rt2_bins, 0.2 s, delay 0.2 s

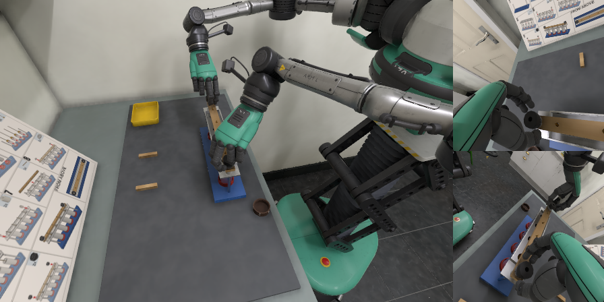R 536 -228 162, 1 0 -100, -8 100 0, 37, tips 15 21 124, 24 72 126, 6 73 126, -9 40 66, -22 39 59. L 538 51 164, 0 0 -100, -83 -55 0, 37, tips 15 -21 124, 24 -73 126, 7 -73 125, -10 -40 66, -22 -39 59. Base. Camera 619 401 551, -15 -69 -71, -98 21 0

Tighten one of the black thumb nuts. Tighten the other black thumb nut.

0 128 128 129 128 127 153 156 128 128 128 128 128 128 128 128 128 128 128 128 128 128 128 128 128 128 129 128 153 157 128 128 128 128 128 128 128 128 128 128 128 128 128 128 128 128 128 128
